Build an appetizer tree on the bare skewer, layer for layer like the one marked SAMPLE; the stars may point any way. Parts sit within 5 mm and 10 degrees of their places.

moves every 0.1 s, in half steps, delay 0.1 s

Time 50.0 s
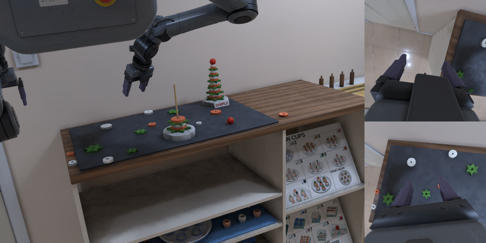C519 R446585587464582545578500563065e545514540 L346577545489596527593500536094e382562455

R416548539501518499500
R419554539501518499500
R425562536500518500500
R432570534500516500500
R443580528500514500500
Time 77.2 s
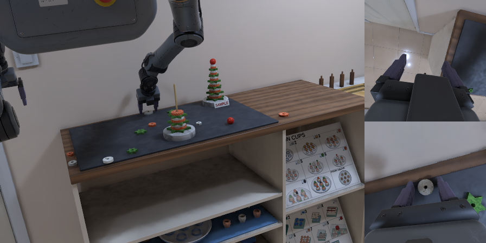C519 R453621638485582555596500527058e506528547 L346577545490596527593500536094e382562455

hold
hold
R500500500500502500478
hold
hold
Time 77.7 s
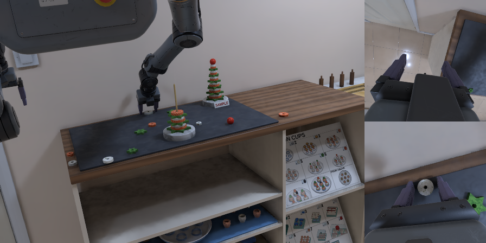C519 R453622638485582555596500527058e505528547 L346577545490596527593500536094e382562455

hold
hold
R500500500
hold
hold
R500476500500496500500
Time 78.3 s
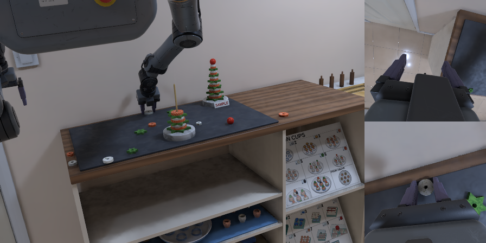C519 R453622638485582555596500527040e505528547 L346577545490596527593500536094e382562455

R503450494500494500500
R515430481500488500500
R524422463499482501500
R535424445499480501500
R542432432500478500500
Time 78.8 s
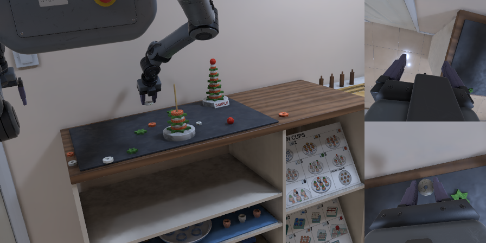C519 R456608634480582554594500535040e521522547 L346577545490596527593500536094e382562455

R545444424500478500500
R544448421499478501500
R543450420499478501500
R543452417497478500500
R541454415497480500500
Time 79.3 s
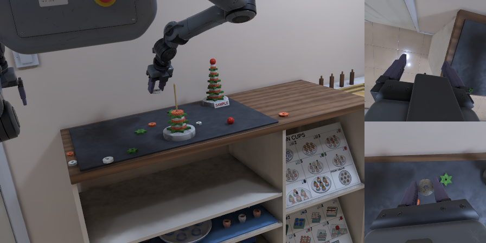C519 R468591613469582549585500553040e549511538 L346577545490596527593500536094e382562455

R541454415500480500500
R539456413500480500500
R537456411499480501500
R536456410499482501500
R534458408499482501500
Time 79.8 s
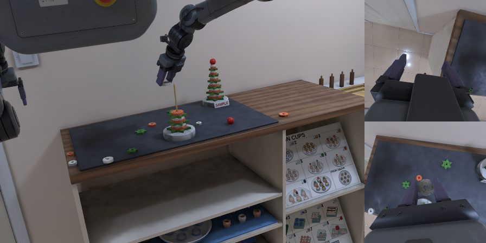C519 R479578589461582542573500568040e568495524 L346577545490596527593500536094e382562455

R530466407499484501500
R526474412500486500500
R519488430500490500500
R511498456
R505502480499498501500
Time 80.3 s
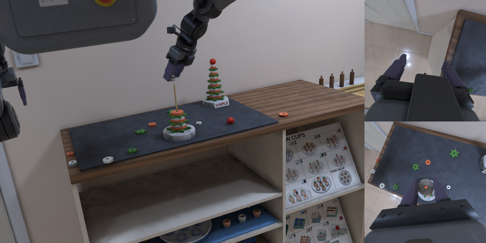C519 R487570566456582537563500577040e578478509 L346577545490596527593500536094e382562455

hold
hold
hold
R499504501
R499510501
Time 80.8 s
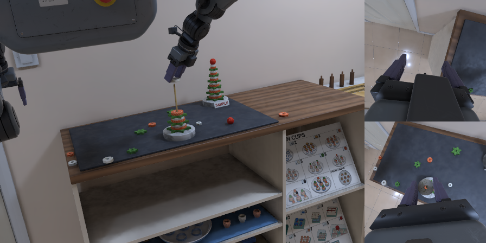C519 R488570563455582536563500578040e578476507 L346577545490596527593500536094e382562455

R499518501
R500526500
R500536500
R500548500
R500564500
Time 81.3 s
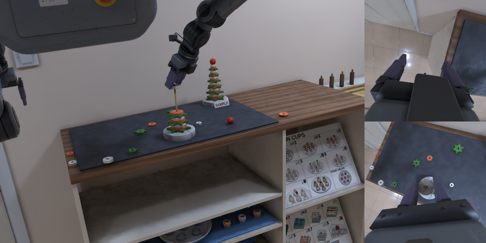C519 R487578563455582536563500578040e577480510 L346577545490596527593500536094e382562455

R500574500
R500572500
R501562499
R501544499
R501530499501500499515
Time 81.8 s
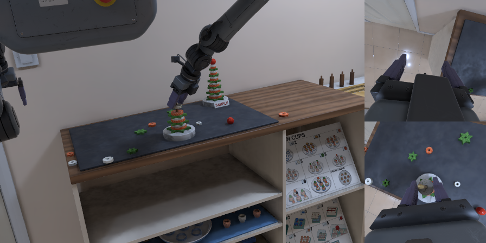C519 R487596563455582536563501578040e574491515 L346577545489596527593500536094e382562455

R500514500501500499514
hold
hold
hold
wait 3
R511480491
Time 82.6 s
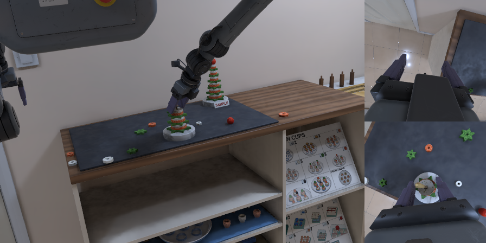C519 R487599563455582536563500578054e573493516 L346577545490596527593500536094e382562455

R524458484
R539444479
R546440480499500501493
R549458497
R546484521500500500500e509472479
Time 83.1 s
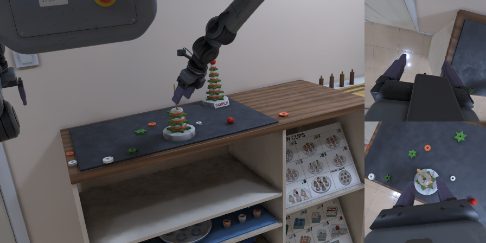C519 R495587559455582536563500578054e578480509 L346577545490596527593500536094e382562455

R538516550e499510501
R530538573e491536524
R521550583
R510550589
R498550589
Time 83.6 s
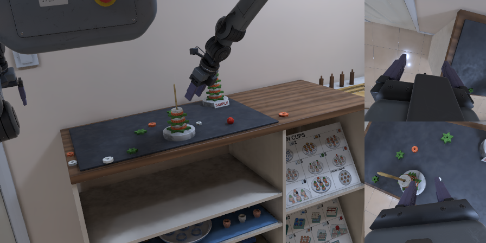C519 R505592574455582536563500578047e577483511 L346577545489596527593500536094e382562455

R493546589
R484542592500502500500
R479538593e451558555
R469532591501502499500
R463528592
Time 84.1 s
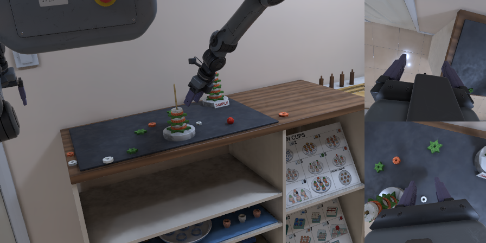C519 R502605599455582536563501578047e566501524 L346577545489596527593500536094e382562455

R454528586500502497500
R449528584
R448532572500502500500
R452536557
R470532532501502499500
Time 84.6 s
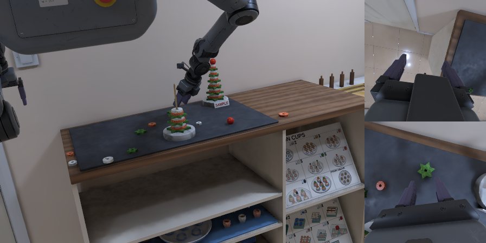C519 R489613623455582536564501577047e545514539 L346577546489596527593500536094e382562455

R486522512501502499500
R500512503
R500504500
hold
hold
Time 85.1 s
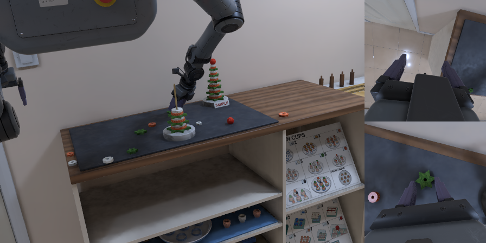C519 R485618627456582537565500576047e537519543 L346577545489596527593500536094e382562455

hold
hold
R500510500
R500520500
R500518500
R500512500
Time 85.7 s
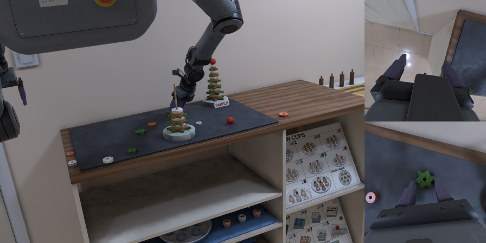C519 R485620627456582537565500576047e536520543 L346577545490596527593500536094e382562455

hold
hold
R500500500500500500479
hold
hold
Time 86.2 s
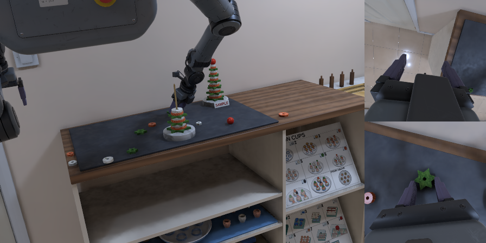C519 R485622627456582537565500576047e535521543 L346577545490596527593500536094e382562455

hold
hold
hold
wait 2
R501478499
R503452494
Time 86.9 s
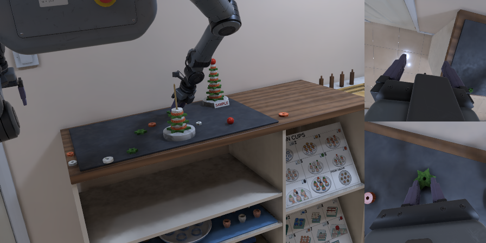C519 R484622627456582537565500576029e535521543 L346577545490596527593500536094e382562455

R509430479
R510418457
R515420440
R515424432499498501500
R515430423
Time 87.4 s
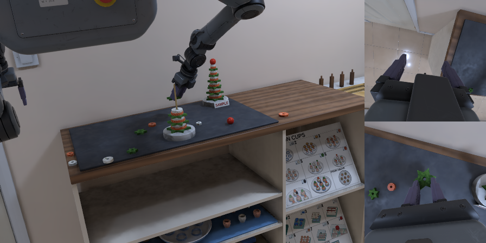C519 R488601616457582537565499576029e552509537 L346577545490596527593500536094e382562455

R515434420
R515438418
R513440416500498500500
R510442413
R509444412499498501500
